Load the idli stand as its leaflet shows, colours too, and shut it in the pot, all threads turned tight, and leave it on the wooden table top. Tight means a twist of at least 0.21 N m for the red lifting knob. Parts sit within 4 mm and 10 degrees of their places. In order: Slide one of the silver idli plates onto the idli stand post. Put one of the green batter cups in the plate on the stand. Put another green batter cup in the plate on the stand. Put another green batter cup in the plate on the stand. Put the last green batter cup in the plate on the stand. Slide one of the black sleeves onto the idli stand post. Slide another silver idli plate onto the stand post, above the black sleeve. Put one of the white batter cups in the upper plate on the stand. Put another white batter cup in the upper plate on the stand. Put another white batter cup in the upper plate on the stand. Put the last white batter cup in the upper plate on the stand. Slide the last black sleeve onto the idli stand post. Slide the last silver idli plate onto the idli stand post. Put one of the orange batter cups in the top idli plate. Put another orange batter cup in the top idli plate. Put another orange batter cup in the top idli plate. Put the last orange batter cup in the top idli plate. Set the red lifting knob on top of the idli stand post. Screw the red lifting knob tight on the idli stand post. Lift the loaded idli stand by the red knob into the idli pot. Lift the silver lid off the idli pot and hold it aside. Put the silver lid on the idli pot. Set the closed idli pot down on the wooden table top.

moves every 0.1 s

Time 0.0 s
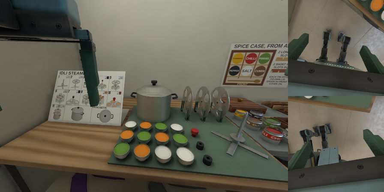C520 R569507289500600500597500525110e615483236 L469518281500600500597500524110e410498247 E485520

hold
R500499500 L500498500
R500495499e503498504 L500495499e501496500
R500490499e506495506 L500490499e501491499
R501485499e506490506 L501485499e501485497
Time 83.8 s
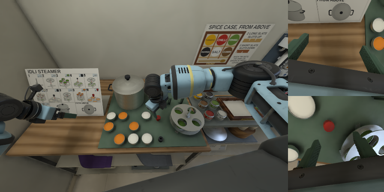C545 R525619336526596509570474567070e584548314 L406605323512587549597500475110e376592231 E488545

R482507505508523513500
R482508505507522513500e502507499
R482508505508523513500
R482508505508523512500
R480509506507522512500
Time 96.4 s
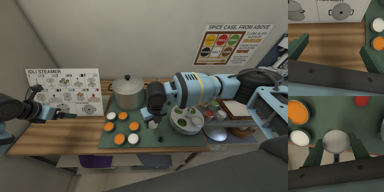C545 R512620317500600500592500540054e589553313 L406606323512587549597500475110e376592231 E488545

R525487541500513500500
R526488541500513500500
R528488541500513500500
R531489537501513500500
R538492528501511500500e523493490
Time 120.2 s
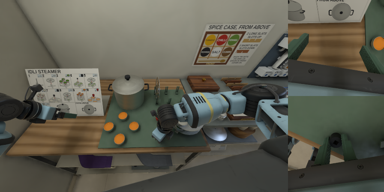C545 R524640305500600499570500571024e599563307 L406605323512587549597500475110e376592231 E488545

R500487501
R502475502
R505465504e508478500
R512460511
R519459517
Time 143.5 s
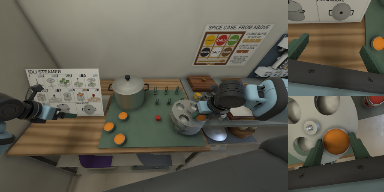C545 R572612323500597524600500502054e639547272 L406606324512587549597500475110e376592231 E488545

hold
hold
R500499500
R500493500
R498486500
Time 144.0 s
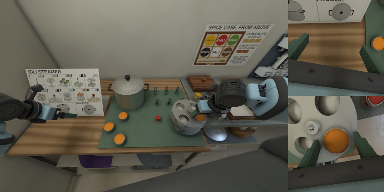C545 R572610323500597524600500501069e639547271 L406606324512587549597500475110e376592231 E488545

R492478498499500500500
R482473496498500500500
R466482494496500500500e481491531
R453495492495500500500e470492543
R448504492495500500500e463496546
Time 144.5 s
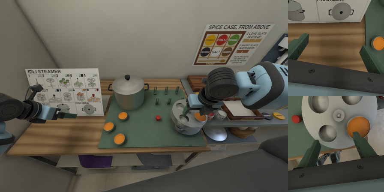C545 R556602320500598519600500501069e632543283 L406606324512587549597500475110e376592231 E488545

R448507491495500500500e459499544
R449512490495500500500e456502541
R449513491497500500500e456504536
R449515492497500501500e453506532
R449516492497500501500
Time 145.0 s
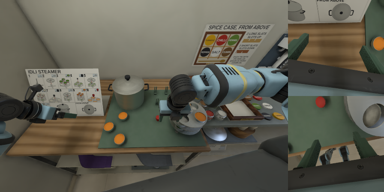C545 R531608316500599512600500501069e608544305 L406605324512586549597500475110e376592231 E488545

R450517491497500500500
R450515492497500500500
R450516492497500500500
R450516492497500501500e450511511
R450517491497499501500e450510508
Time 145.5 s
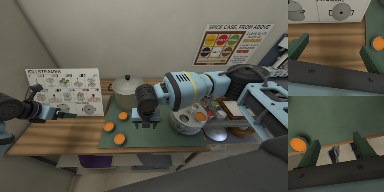C545 R501617311500600505600500501069e580551315 L406605324512587549597500475110e376592231 E488545

R450517491
R450517491498500500500
R451515492497500501500
R454516493497500501500
R460516494e460510492
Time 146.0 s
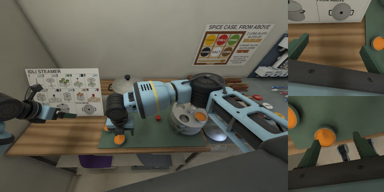C545 R475626306500600500600500501069e553558315 L406605323512587549597500475110e376592231 E488545

R471513496
R483508498500500501500
R493504499
R498501500
R500500501500500500500
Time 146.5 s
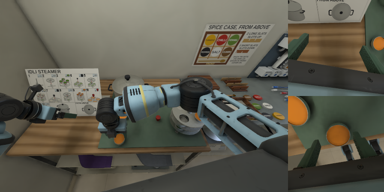C545 R468629305500600500600500501069e544561312 L406606323512587549597500475110e376592231 E488545

hold
hold
R501503499
R502507499
R503512499
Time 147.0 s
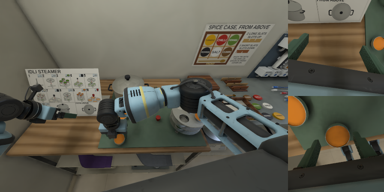C545 R469631305500600500600500501069e545562312 L406606323512587549597500475110e376592231 E488545

R503515499
R502513499
R501509500
R500504500
hold
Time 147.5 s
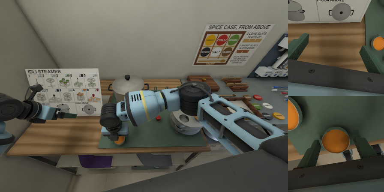C545 R469636305500600500600500501069e545565312 L406606323512587549597500475110e376592231 E488545

hold
R500501500500500499460
R500501500500500499460
R500501500500500500460
R500500500500500500490
R500500500500500500490
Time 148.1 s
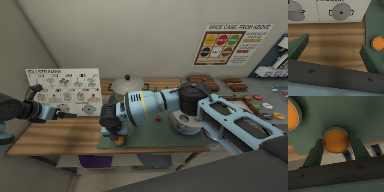C545 R469637305501600500600499501055e545565312 L406606323512587549597500475110e376592231 E488545

R500500500500500500490
hold
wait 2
R500494500
R500486500
R502473501e504483505
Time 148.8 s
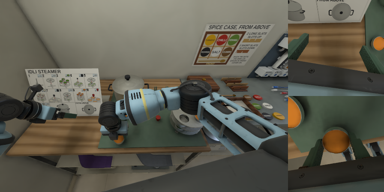C545 R469633305500600500600500501054e545564312 L406606323512587549597500475110e376592231 E488545

R506465504e509478506
R519468512e521480508
R532475521e534484508
R541482526e542488507
R542482528e544487504
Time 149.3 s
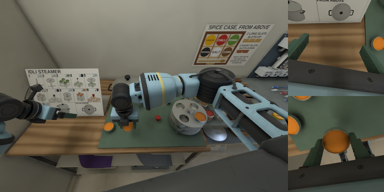C545 R484618314500600500600500501054e559554316 L406606323512586549597500475110e376592231 E488545

R542485527e543490502
R542484528500500500500e542489499
R543485527e541490497
R543483528e539489495
R543486527e536492493
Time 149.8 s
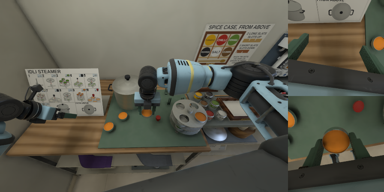C545 R507610329500600500600500501054e581548315 L406606323512587549597500475110e376592231 E488545

R542484528e534491492
R543485528e533491490
R544487525e531494489
R547487521e534494486
R550494514500500500500e536497484
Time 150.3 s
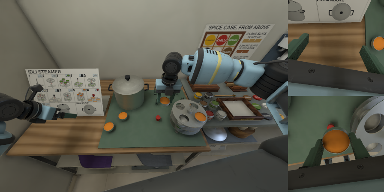C545 R532603342500600500600500501054e599545309 L406606323512587549597500475110e377592231 E488545

R552497507e537498481
R553499503
R553501500
R552504499
R548505497
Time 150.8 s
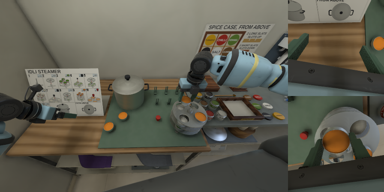C545 R560603343500600500600500501054e619545296 L406605323512586549597500475110e376592231 E488545

R543506496
R531505497
R519504498
R509502499
hold
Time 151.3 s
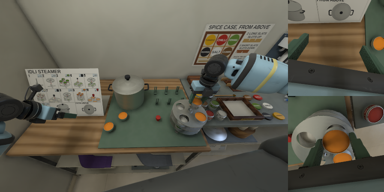C545 R572605342500600500600500501054e628546288 L406605323512587549597500475110e376592231 E488545

hold
hold
R500503500e500497500
R500507500
R499511500
R499513500
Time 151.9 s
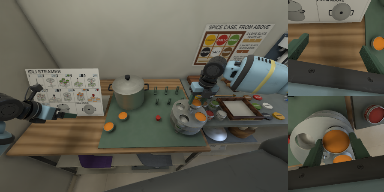C545 R572608342500600500600500501054e628546288 L406605323512587549597500475110e376592231 E488545

R500511500
R500508500
R500504500
hold
R500500500
hold
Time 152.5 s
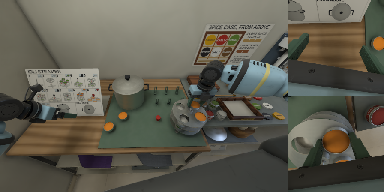C545 R572612342500600500600500501054e627547288 L406605323512587549597500475110e376592231 E488545

R500500500500500500515
hold
hold
hold
R500499500
R500494500
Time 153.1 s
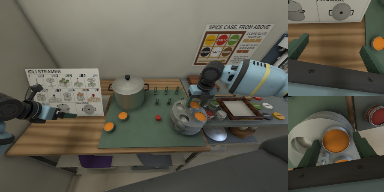C545 R572612342500600500600500501069e627547288 L406606323512587549597500475110e376592231 E488545

R499487500
R492478500501500500500
R483473500502500500500
R467481500503500500500
R454494500505500500500e477495522
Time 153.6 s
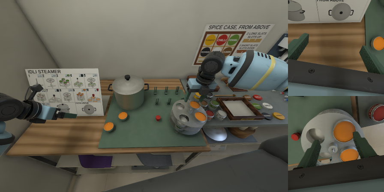C545 R567602342500600502600500501069e625545291 L406605323512587549597500475110e376592231 E488545

R448504500505500500500e472498525
R448507500505500500500e468501526
R448511500504500500500e466504525
R449512500504500500500e463505524
R450514500503500501500e461506522
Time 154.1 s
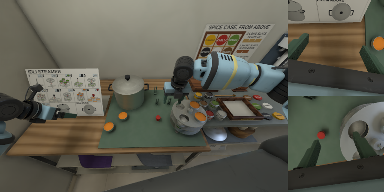C545 R536606342501599512600499501069e607545305 L406605324512587549597500475110e376592231 E488545

R450516500503500501500
R450515500503500500500
R449516499503500500500
R449516500504500500500
R450516500504500501500e454508509
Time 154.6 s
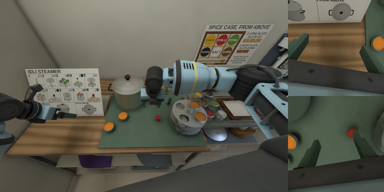C545 R512613342501599516600499501069e584551314 L406605323512587549597500475110e376592231 E488545

R451516500503500501500e453507506
R451516500503499500500e452509503
R450516499503499500500e451511501
R451515499503500500500e451510497
R455516500503500500500e454511494
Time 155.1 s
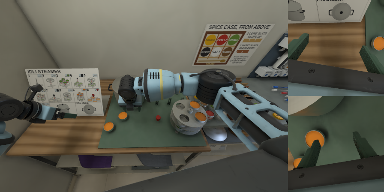C545 R482623341501598522600499501069e557556315 L406606323512587548597500475110e377592231 E488545

R460515500503500501500e459510492
R472513500
R483508500
R493504500
hold
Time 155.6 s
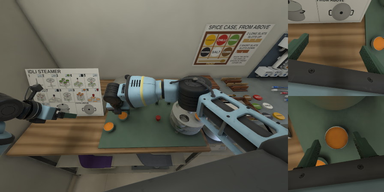C545 R469629341500597524600500501069e543560312 L406605323512587549597500475110e376592231 E488545

R500500501
hold
hold
R500503500
R500507500
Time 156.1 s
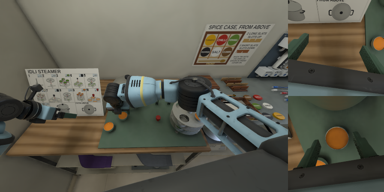C545 R469629341500597524600500501069e543560312 L406605323512587549597500475110e376592231 E488545

R500512500
R500515500
R500514499
R500509500
hold
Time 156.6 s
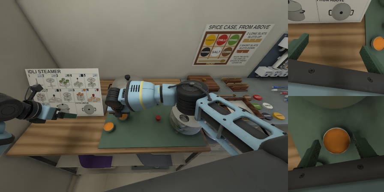C545 R468635341500597524600500501069e542564311 L406605323512587549597500475110e376592231 E488545

R501501500
hold
hold
R500501500500500500460
R500501500500500500460
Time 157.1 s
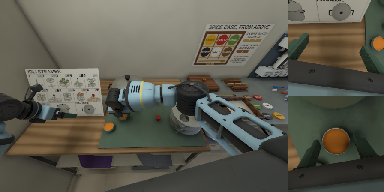C545 R469636341500597524600500501064e542564311 L406605323512587549597500475110e376592231 E488545

R500501500500500500460
R500500500500500500490
R500500500500500500490
R500500500500500500490
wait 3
R500494500
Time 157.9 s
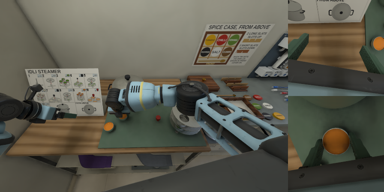C545 R469636341500597524600500501054e542564311 L406605323512587549597500475110e376592231 E488545

R500487500
R501474500
R505466498e509479506
R519466493e524477509
R535474488e539482510
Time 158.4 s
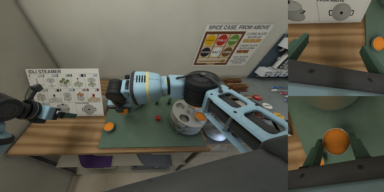C545 R472623340500597525600500501054e548556314 L406606324512586549597500475110e377592231 E488545

R544481485
R546483485
R547483484
R547483484e547488498
R548484483e547487495
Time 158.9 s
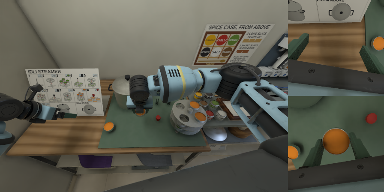C545 R499612331499597525600501502054e574550316 L406606324512586549597500475110e376592231 E488545

R547484484e546489492
R548485483e547491489
R547484484e546490486
R548486486
R549487489
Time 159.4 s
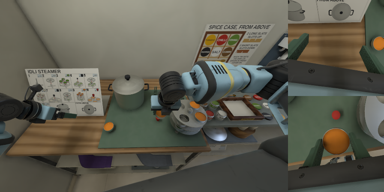C545 R525603323499597525600500501054e600544309 L406605323512586549597500475110e377592231 E488545

R551493494
R551498500
R548502503e541500468
R542505504e536500469
R530506502e524501477
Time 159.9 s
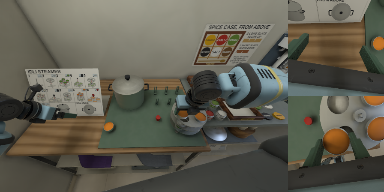C545 R549604323499597524600500501054e624544292 L406605323512586549597500475110e376592231 E488545

R518506501
R508503501
hold
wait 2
R500503499
R500507499
